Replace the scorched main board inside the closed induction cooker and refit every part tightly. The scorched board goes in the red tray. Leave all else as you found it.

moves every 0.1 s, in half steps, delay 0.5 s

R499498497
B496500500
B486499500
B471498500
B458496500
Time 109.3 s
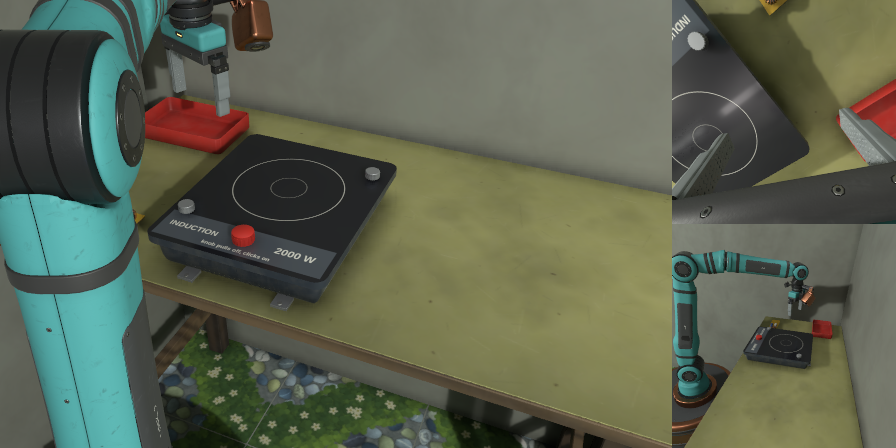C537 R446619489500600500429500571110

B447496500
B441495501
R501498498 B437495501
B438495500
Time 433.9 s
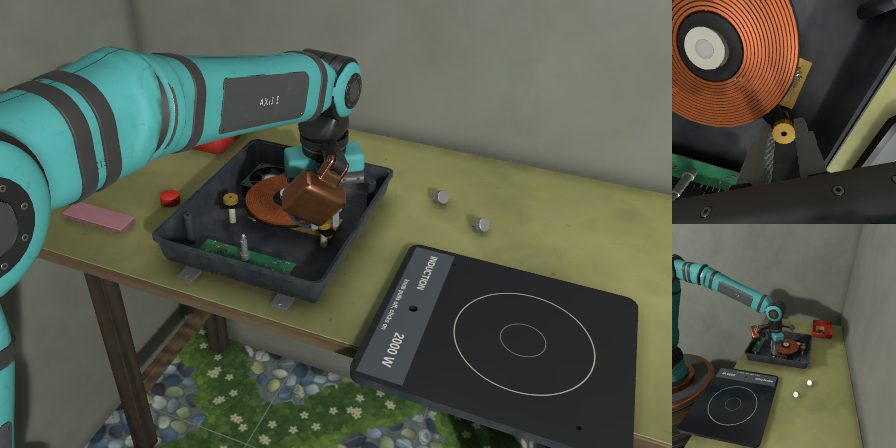C537 R497652451500600500598500520022

hold
hold
hold
R499496497500498500510
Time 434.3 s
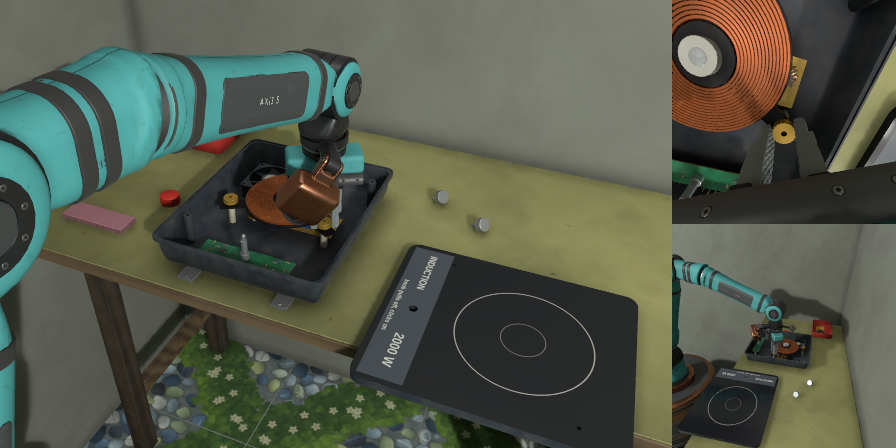C537 R497652451500600499599500511022

hold
hold
R501498498
R501486496
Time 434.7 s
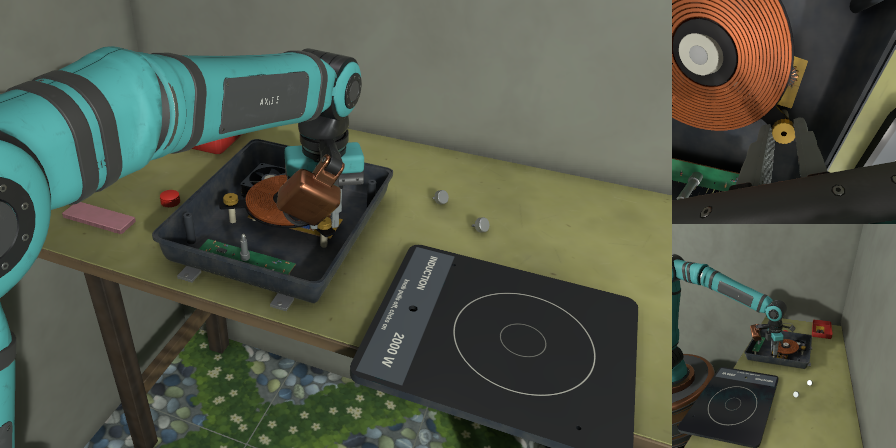C537 R497652451500600499599500515022

R503468493
R510444476503496499500
R522430455507488499500
R535432428515478495500
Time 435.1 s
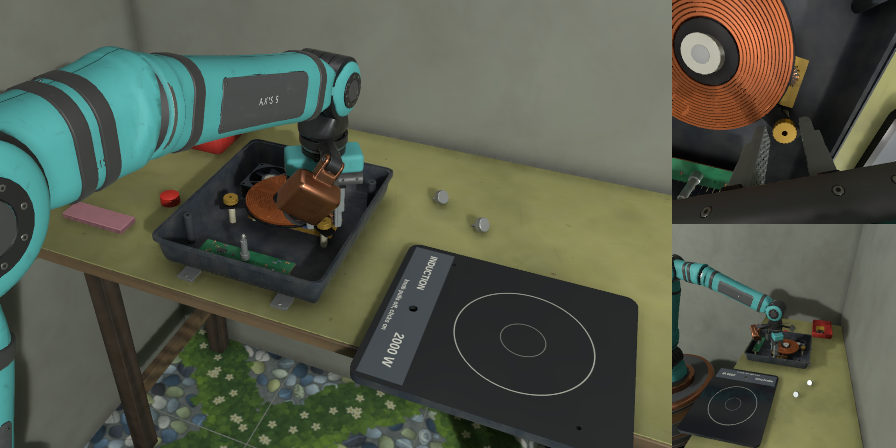C537 R497652451500600499599500516032

R549446405522468494500
R554466392530458490500
R558482387538452487500
R554490392545448486494
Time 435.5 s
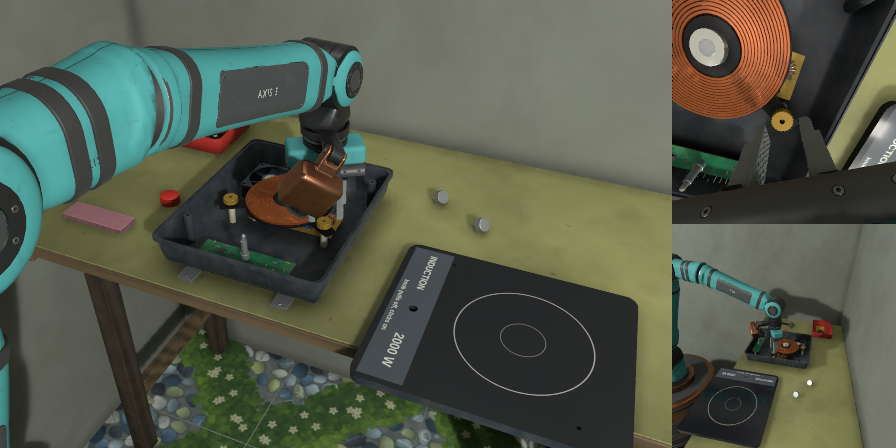C537 R498646449501600500599500517032

R552494398550446483500
R548492407551446481500
R544492412551452480500
R542490418551456475500
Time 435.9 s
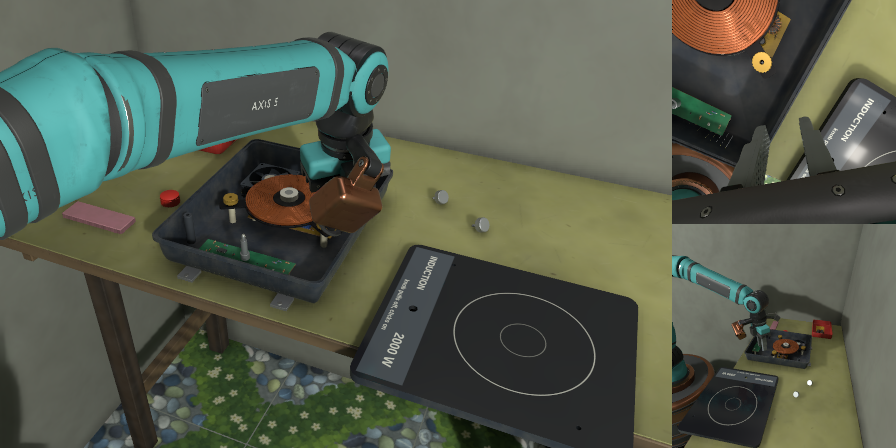C537 R507637430503598518591490540032

R541490419552462471500
R540490421554468468500
R543488418555474464500
R547486415560482457500
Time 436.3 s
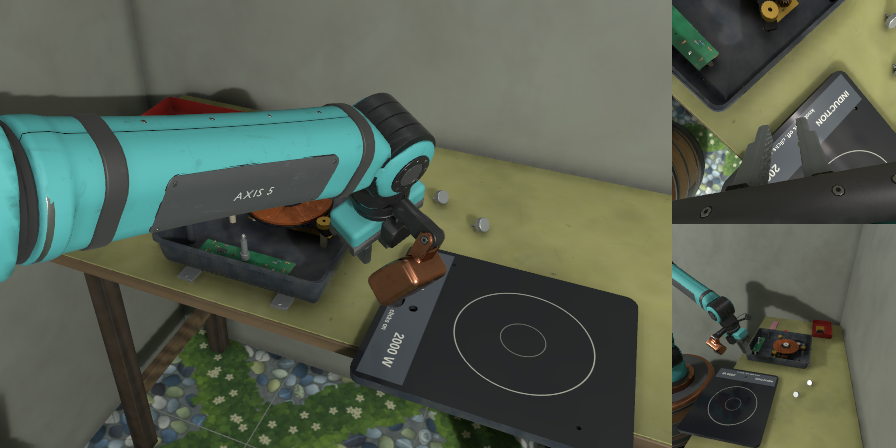C537 R515636415502589545574469559026

R552486409562492454500
R555490401564504448500
R557498396562514447500
R557520396560522447500
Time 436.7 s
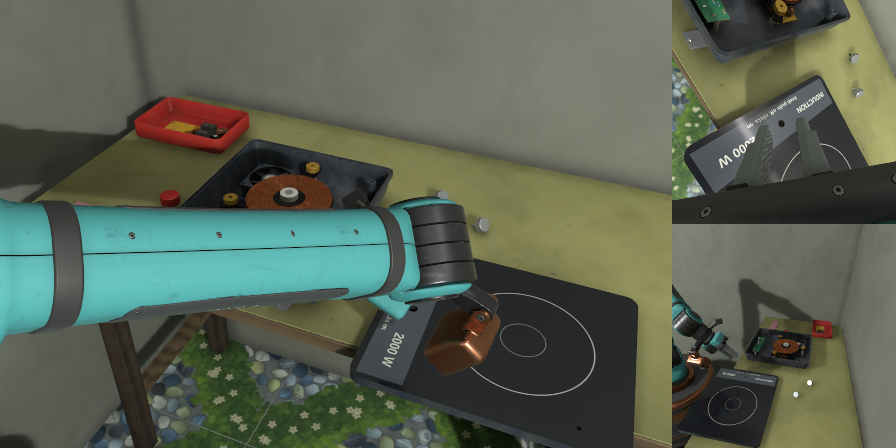C537 R524635398503566575550434557026

R553544405556528451500
R544572423549530459500
R530586445540528469500
R516584470525518480500
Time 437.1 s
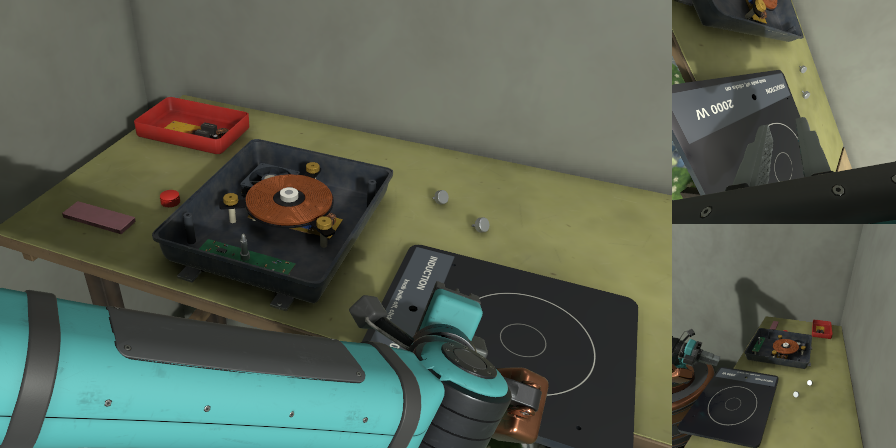C537 R532633384514536592528409531026

R507568488
R499538497505502498500
hold
hold
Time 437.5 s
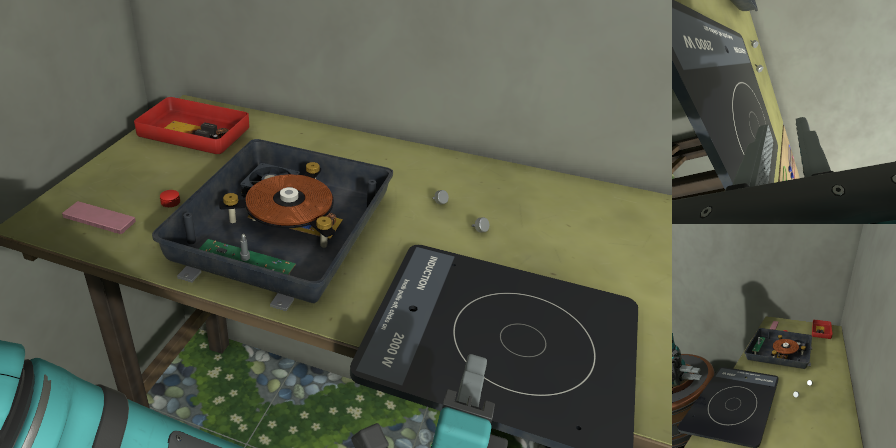C537 R541644366536494593500400494026

R497498501
hold
hold
hold
